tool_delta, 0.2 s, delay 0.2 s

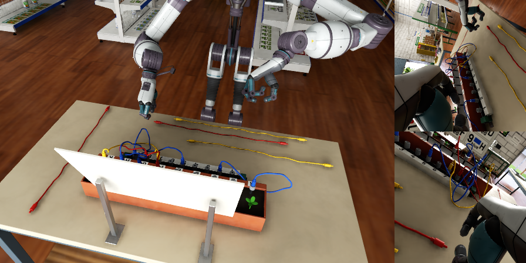R -188 815 1027, 0 100 0, -27 0 -96, 9, tips 24 37 133, 26 79 135, 9 54 93. L 266 614 869, 5 77 -64, 100 0 7, 12, tips 25 -35 133, 26 -81 135, 9 -54 93. Base. Camera 861, 3 66 75, 100 -4 0

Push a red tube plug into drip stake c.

R514498517500500502500t500500499i500500500m500500500 L500500500500500500499t500500500i500499500m500500500 B500500500
